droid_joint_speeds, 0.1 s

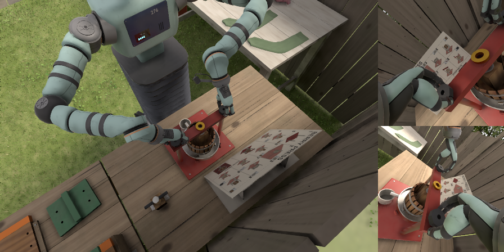R joints 67 63 -59 96 117 -67 -4, 512 -176 264, 0 0 -100, 44 90 0, 44, tips 12 11 104, 18 68 105, 3 68 105. L joints 93 46 -86 106 80 -82 108, 512 53 264, 0 0 -100, -100 9 0, 29, tips 15 -18 104, 18 -60 105, 2 -60 105. Torso joints 330. Base. Camera 789 -261 966, -38 21 -90, 57 82 -5

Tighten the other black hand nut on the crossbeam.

[0.14, -0.51, 0.13, -0.95, 1.26, -1.43, -1.61, 0.47, -0.001, 0.016, 0.000, 0.000, -0.014, 0.000, 0.005, -0.018, 0.000, -0.30, 0.27, 0.28, -0.14, 0.17, 1.09, -2.30, 0.83, 0.000, 0.000, 0.000, 0.000, 0.000, 0.000, 0.000, 0.000, 0.000, 0.000, 0.000, 0.000, 0.00]
